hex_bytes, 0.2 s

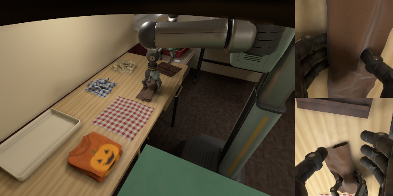R 128 525 1049, -8 100 5, 89 9 -45, 50, tips 0 -34 145, 23 33 147, 0 33 147, -23 33 147. L 31 643 870, -2 100 0, -96 -2 30, 47, tips 0 34 144, 23 -30 146, 0 -30 146, -23 -29 146. Base. Camera 1446, 0 64 77, 100 -1 0

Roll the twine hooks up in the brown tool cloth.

80080080080080080099B8008008008008008008008008008008008008047FE7C1800800800C31800800800800800800800800800800800800800800800
